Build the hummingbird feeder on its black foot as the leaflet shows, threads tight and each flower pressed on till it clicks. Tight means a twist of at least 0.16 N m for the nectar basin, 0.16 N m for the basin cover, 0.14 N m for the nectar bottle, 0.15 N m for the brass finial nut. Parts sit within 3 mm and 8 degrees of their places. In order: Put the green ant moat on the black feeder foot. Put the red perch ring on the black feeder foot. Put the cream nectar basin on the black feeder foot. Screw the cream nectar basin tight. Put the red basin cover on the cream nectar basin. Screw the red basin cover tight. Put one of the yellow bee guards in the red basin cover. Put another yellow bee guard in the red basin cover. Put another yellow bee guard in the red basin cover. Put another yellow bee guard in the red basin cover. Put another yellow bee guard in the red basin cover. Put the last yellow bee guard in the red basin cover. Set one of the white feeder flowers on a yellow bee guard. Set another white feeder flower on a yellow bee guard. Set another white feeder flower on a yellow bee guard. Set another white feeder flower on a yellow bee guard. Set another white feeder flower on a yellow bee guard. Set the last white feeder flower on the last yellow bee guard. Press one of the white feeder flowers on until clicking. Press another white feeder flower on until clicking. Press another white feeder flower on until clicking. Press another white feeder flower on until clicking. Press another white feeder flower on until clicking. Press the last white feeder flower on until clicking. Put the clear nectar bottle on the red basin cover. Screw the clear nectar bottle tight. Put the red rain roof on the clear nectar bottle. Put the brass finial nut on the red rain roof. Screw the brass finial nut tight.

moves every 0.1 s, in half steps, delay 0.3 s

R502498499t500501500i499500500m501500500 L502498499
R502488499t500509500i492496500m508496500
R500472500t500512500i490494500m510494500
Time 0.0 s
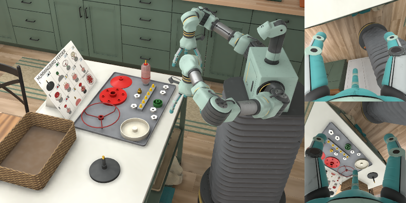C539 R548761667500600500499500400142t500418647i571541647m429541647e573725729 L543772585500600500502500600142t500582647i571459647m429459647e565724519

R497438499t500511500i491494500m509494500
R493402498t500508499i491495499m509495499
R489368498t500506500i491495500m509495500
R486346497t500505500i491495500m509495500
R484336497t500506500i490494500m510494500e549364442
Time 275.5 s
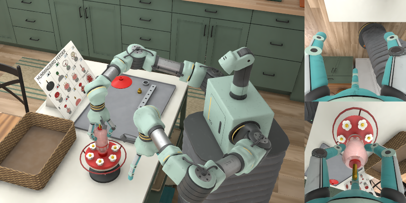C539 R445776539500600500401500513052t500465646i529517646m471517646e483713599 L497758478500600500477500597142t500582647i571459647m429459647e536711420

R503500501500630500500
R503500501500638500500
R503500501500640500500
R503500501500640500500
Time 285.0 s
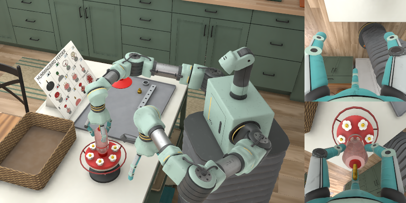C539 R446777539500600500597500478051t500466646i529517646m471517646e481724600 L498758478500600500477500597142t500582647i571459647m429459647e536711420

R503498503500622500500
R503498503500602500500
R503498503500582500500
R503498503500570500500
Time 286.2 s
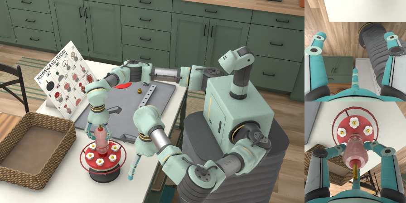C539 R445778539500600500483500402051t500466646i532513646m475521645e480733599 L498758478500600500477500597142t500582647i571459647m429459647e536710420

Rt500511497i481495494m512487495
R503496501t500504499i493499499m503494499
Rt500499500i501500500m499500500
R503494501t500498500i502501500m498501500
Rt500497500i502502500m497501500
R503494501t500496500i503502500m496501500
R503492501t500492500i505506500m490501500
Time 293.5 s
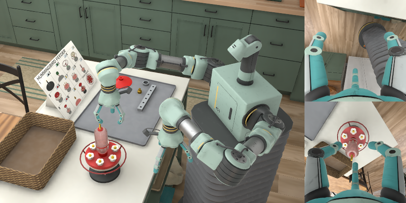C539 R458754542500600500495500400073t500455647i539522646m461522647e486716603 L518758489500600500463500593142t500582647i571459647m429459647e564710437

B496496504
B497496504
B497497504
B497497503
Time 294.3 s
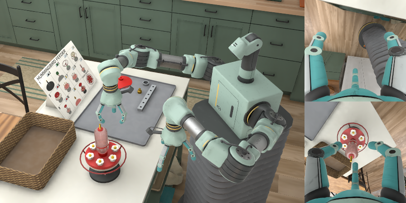C539 R460754542500600500497500400073t500455647i539522646m461522647e487716604 L522757491500600500461500592142t500582647i571459647m429459647e569710440

B498498502
hold
B499499502
B499499501
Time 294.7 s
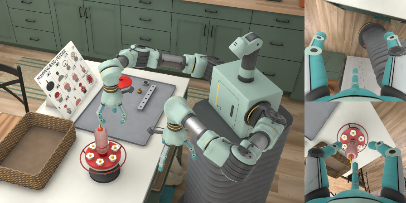C539 R460754542500600500498500400073t500455647i539522646m461522647e487716605 L522758491500600500460500592142t500582647i571459647m429459647e570710441

B499499501
hold
B500499501
B496495505
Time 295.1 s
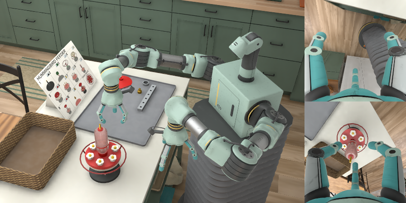C539 R461754542500600500499500400073t500455647i539522646m461522647e487716605 L523758491500600500460500591142t500582647i571459647m429459647e571710441

B487486515
B477473528
B469463538
B464458543
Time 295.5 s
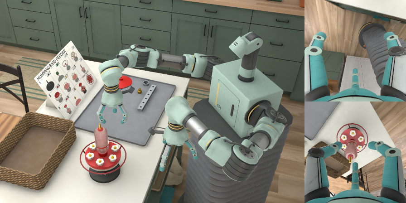C539 R461755542500600500500500400073t500455647i539522646m461522647e487716605 L524758491500600500459500591142t500582647i571459647m429459647e572710442

B464459543
B470464537
B479475527
B490488513
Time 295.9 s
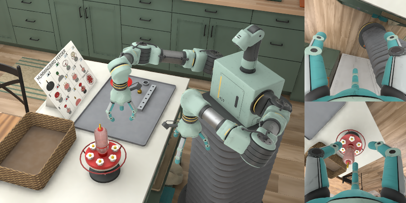C539 R471754547500600500510500401073t500455647i539522646m461522647e488716612 L539757504500600500449500586142t500582647i571459647m429459647e588710457

hold
hold
hold
hold
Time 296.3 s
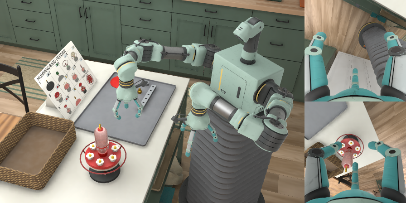C539 R475754550500600500517500401073t500455647i539522646m461522647e490716614 L545757511500600500444500583142t500582647i571459647m429459647e602711469

hold
hold
hold
hold
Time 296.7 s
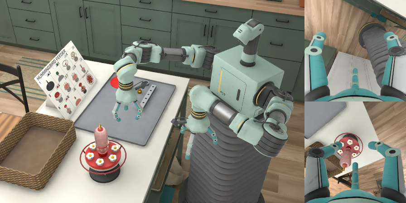C539 R475754548500600500517500401073t500455647i539522646m461522647e489716614 L546758509500600500444500583142t500582647i571459647m429459647e601710469

hold
hold
hold
hold
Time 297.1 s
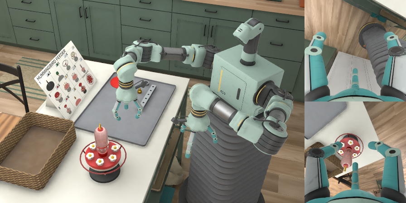C539 R475754548500600500517500401073t500455647i539522646m461522647e489716615 L545758510500600500444500583142t500582647i571459647m429459647e601710469

R502486510t500504500i497499500m503498500
R499480522t500512500i490495500m510494500
R495490555500498500500t500513500i490494500m511494500
R491512593500494500500t500511500i490494500m510494500
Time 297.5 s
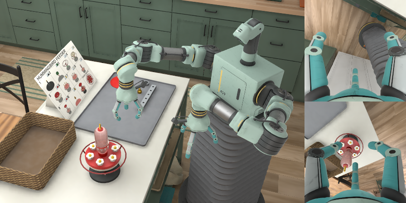C539 R475754548500600500517500401073t500455647i539522646m461522647e489716615 L546757510500600500444500583142t500582647i571459647m429459647e601710469

R486534626500492500500i496498500m505497500
R482548645500492500500i496498500m503498500
R481556652500492500500t500505498i495497498m506497498
R481558654500490500500t500500499i498499500m501499500
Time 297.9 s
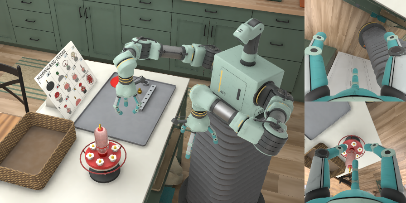C539 R474754557500600500518500402048t500469647i528516646m472516647e488715621 L546758509500600500444500583142t500582647i571459647m429459647e601710469

R484558650502490499500
R484558650502490499500t500498501
R484558648502492499500
R484560650500492500500
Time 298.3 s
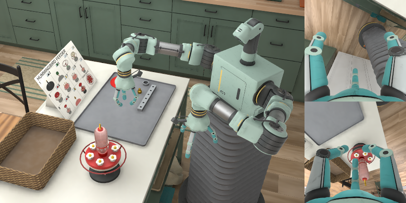C539 R470763582499600499523500403040t500472646i525514646m476514646e485723646 L545757510500600500444500583142t500582647i571459647m429459647e601710469

R484558650500492500500
R484558650500490500500
R484556648502490499500
R484558648502490499500
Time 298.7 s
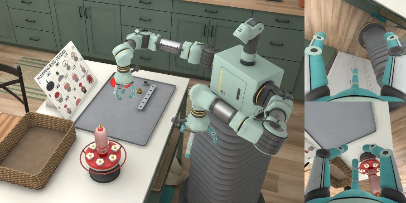C539 R467773607499600500528500404043t500470647i526515646m475514647e489730669 L545757510500600500444500583142t500582647i571459647m429459647e601710469

R484558648502492499500
R484558648500492500500
R484558648500492500500
R484556648500492500500
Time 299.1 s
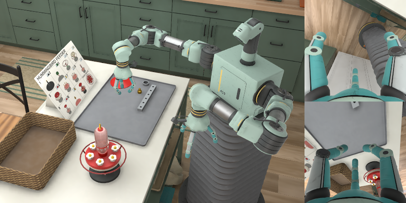C539 R464784631500600500533500406043t500470647i526515646m475514647e499735689 L545757510500600500444500583142t500582647i571459647m429459647e601710469

R484556648501492502500
R484556648501490502500
R484556648501490502500
R484558648500490500500
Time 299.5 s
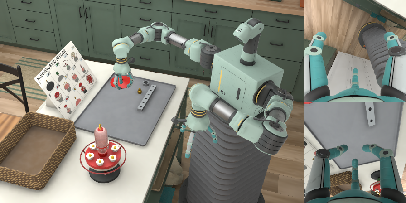C539 R461794656501600499538499407043t500470647i526515646m475514647e511737704 L545757510500600500444500583142t500582647i571459647m429459647e601710469

R482558649500492500500
R482558649501492502500
R483556651503492501500
R484556648503492501500
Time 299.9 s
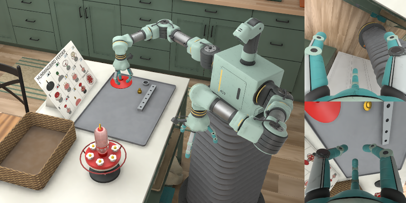C539 R458804680501600499543499410043t500470647i526515646m475514647e520738712 L545757510500600500444500583142t500582647i571459647m429459647e601710469

R485554641503492501500
R487550628501492502500
R492544594
R494534560501496502500
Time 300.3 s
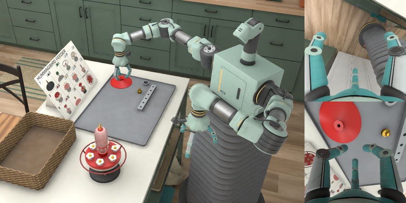C539 R455814705501600499547499412043t500470647i526515646m475514647e523738714 L545757510500600500444500583142t500582647i571459647m429459647e601711469

R499520528
R502508510
hold
hold
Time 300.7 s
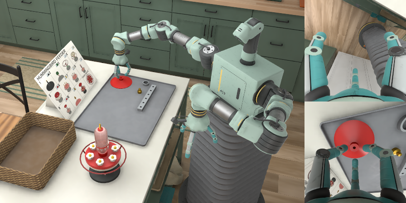C539 R453822720501600499550499413043t500470647i526515646m475514647e519740711 L545757510500600500444500583142t500582647i571459647m429459647e602711469

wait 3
R503496497
R502496495
hold
R503496497
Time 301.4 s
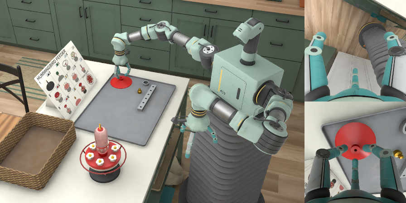C539 R453822721500600500550499413043t500470647i526515646m475514647e519740711 L545757510500600500444500583142t500582647i571459647m429459647e602711469

hold
hold
hold
R502508499e488494490
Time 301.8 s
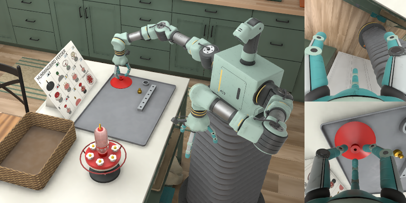C539 R453822721500600500550499413043t500470647i526515646m475514647e519740711 L545757510500600500444500583142t500582647i571459647m429459647e602711469

R502518499
R502528499
R502532499
R502522499
hold
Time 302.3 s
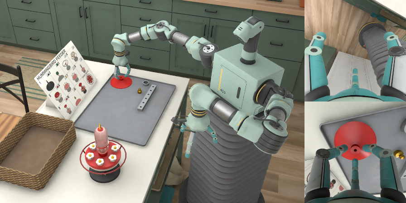C539 R452824721500600499550499413043t500470647i526515646m475514647e518739710 L545757510500600500444500583142t500582647i571459647m429459647e601710469

hold
hold
Rt500505500i497498500m504498500
Ri496498500m505498500
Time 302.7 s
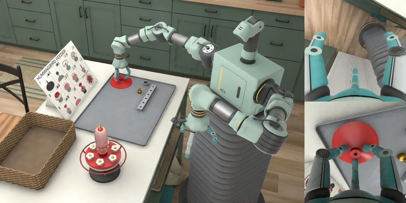C539 R452828721500600500550499413043t500470647i526515646m475514647e516741709 L545757510500600500444500583142t500582647i571459647m429459647e601710468

Rt500505500i496498500m505497500
Rt500505500i496498500m505497500
Rt500505500i496498500m505497500
Rt500505500i496498500m505497500
Rt500505500i496497500m505497500
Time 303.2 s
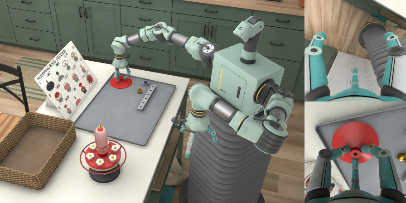C539 R452828721500600500550499413033t500476647i522513646m479512647e516741709 L545757510500600500444500583142t500582647i571459647m429459647e601710468

Rt500505500i496497500m505497500
Rt500501499i500499500m502499499
Rt500505497i495497497m507496496
Rt500509495i489494494m512493493
Rt500512495i485492493m515491492
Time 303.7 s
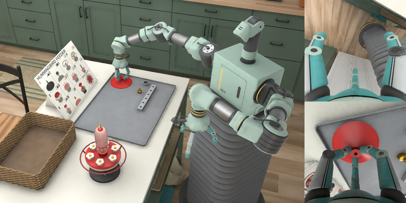C539 R452828721500600500550500413023t500481648i518511647m484509648e516741709 L545757510500600500444500583142t500582647i571459647m429459647e601710468

R504494499t500510496i488494495m512493494
R504484499t500507497i490495496m510495495
R504472499
R504462499
R504460501
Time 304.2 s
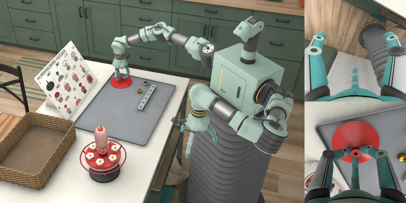C539 R452828721500600500550499413021t500482646i518510646m485509647e516741709 L545757510500600500444500583142t500582647i571459647m429459647e601710468

R503470501
R502482499t500509496i488493494m512493494
Rt500510496i487492493m513493493
Ri486492493m514492493
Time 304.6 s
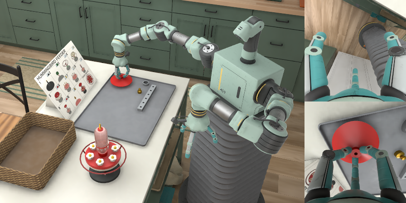C539 R452824721500600500550500413021t500482646i518510646m485509647e518739710 L545757510500600500444500583142t500582647i571459647m429459647e601710468

hold
Rt500510495
Rm514493493
B501501501
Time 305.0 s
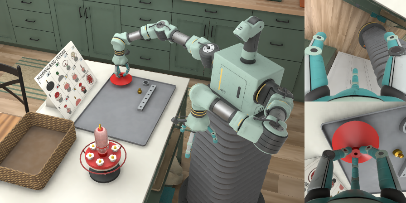C539 R452822721500600500550500413021t500482646i518510646m485509647e518739710 L545757510500600500444500583142t500582647i571459647m429459647e601710468

B502502502
B503504503
B503505503
B504506504
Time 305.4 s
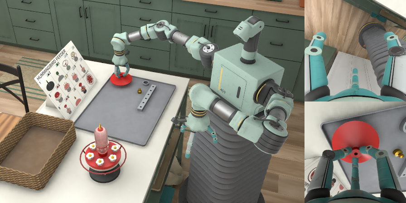C539 R452822720500600499550499414021t500482646i518510646m485509647e518739710 L545757510500600500444500583142t500582647i571459647m429459647e601710468

B505507505
B506508505
B506508505
R504496499 B506508506
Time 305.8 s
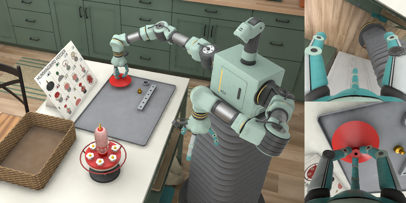C539 R451822716500600500551499414021t500482646i518510646m485509647e517739707 L546757506500600500443500582142t500582647i571459647m429459647e603710466

B506509507
B506509507
B506509506
B506508506
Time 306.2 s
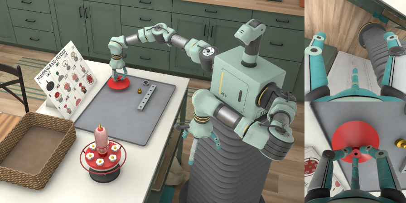C539 R449822709500600500553499415021t500482646i518510646m485509647e515739702 L548758501500600500441500581142t500582647i571459647m429459647e605710462

B506508505
B506507505
B505507505
B504505504
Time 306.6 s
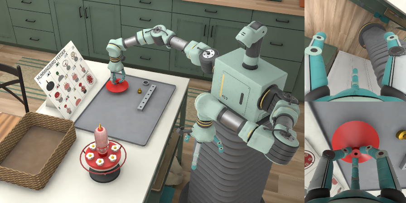C539 R447822702500600500554500416021t500482646i518510646m485509647e513739695 L550757495500600500440500580142t500582647i571459647m429459647e607710457

B503504503
B502503502
B502503502
B502502502
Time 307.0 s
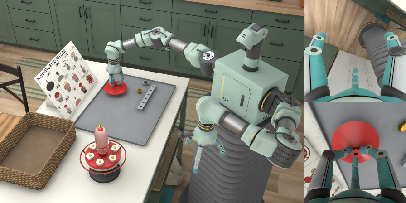C539 R445822696500600500555500416021t500482646i518510646m485509647e512739691 L550758491500600500439500579142t500582647i571459647m429459647e609710454

B506509506
B513519513
B519527518
R503488486503500501500 B517524517
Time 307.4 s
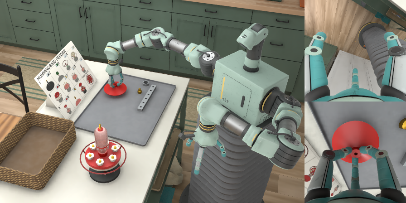C539 R445822694500600500556499417021t500482646i518510646m485509647e511739689 L551757490500600500439500579142t500582647i571459647m429459647e610710452

B510513510
hold
hold
R501508521
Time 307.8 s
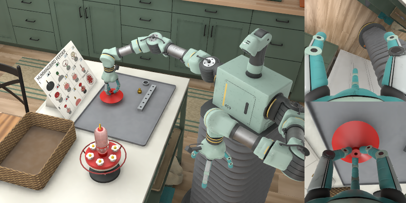C539 R441821673500600500559500419021t500482646i518510646m485509647e508739674 L556758473500600501435499576142t500582647i571459647m429459647e617710441

hold
hold
hold
hold
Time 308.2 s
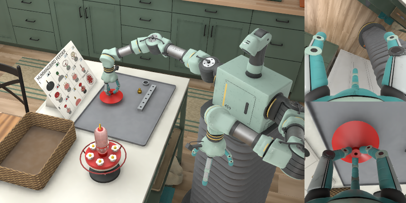C539 R441823677500600499559499419021t500482646i518510646m485509647e507739672 L556757478500600499435501576142t500582647i571459647m429459647e616710441

hold
Rt500509496i485492492
hold
hold
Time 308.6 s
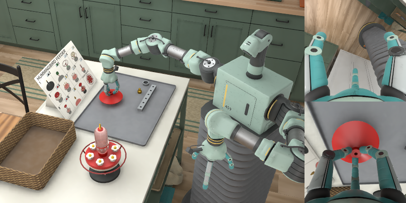C539 R440822674500600500559500419021t500482646i518510646m485509647e507739672 L556758474500600500435500576142t500582647i571459647m429459647e617710440

hold
R504482492
R505468483 L504498499
R505446456
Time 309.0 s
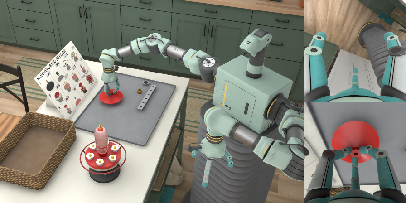C539 R440822675500600500559500419021t500482646i517510646m485509647e507739672 L556757476500600500435500576142t500582647i571459647m429459647e616710441

R507430425
R507416395
R507410378
R508406369m515494492
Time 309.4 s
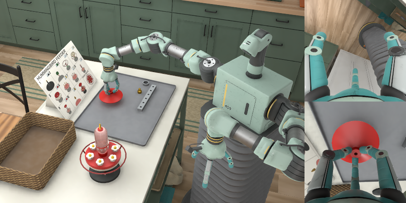C539 R441817671500600500559500419021t500482646i517510646m485509647e508738673 L556757475500600500435500576142t500582647i571459647m429459647e616710441

R508408365
R508408365
R508408365
R509408367
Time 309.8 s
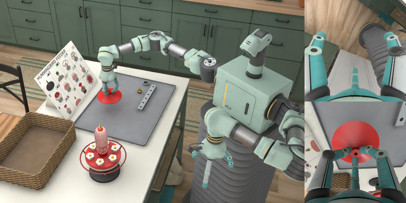C539 R441803651500600500559500419021t500482646i517510646m485509647e509736674 L556757475500600500435500576142t500582647i571459647m429459647e616710441

R509408367
R508408365
R508408365 L504498501
R508408365e444472410
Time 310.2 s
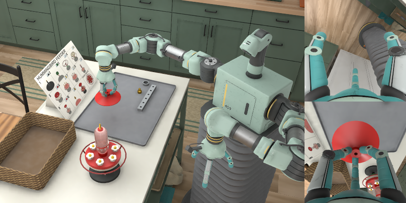C539 R442789629500600500559500419021t500482646i517510646m485509647e503736668 L556757476500600500435500576142t500582647i571459647m429459647e616710441

R509408367
R509408367e450446399
R509408367e457434394
R511406366e463422386
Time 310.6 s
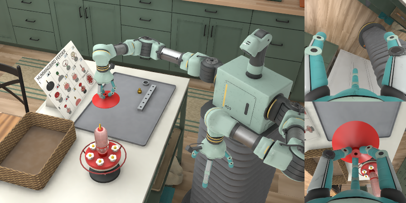C539 R443774607500600500559500419021t500482646i517510646m485509647e494734656 L556757476500600500435500576142t500582647i571459647m429459647e616710441

R509406367e472420382
R509406367e480420375
R509408367e488420368
R509408367e498418360
